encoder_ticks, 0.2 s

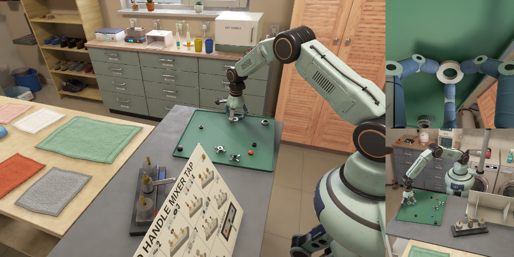R joints 38 55 73 5 48 53, 481 -381 5, 1 0 -100, -6 -100 0, 35, tips 0 -26 133, 22 13 133, -22 13 133. Torso joints 312. Base. Camera 262 685 738, 32 -75 -59, -93 -36 -5
2477,2675,2881,2100,2591,2649,35,0,-26,133,22,13,133,-22,13,133,312,0,0,2048

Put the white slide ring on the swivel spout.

2477,2677,2880,2101,2591,2648,19,0,-20,129,12,7,127,-13,8,127,312,0,0,2048
